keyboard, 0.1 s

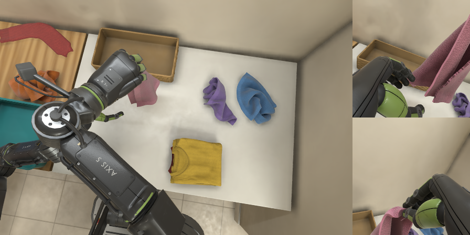R -115 439 217, 10 85 51, 71 -42 56, 0, tips 17 41 125, 22 54 127, 4 49 125, -13 47 122, -28 49 109. L -203 646 166, 81 54 23, 28 -1 -96, 46, tips 15 -16 124, 21 -77 125, 4 -77 125, -13 -79 122, -27 -80 109. Base. Camera 897, 0 98 19, 100 0 0

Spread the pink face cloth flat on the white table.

L> d3 w1
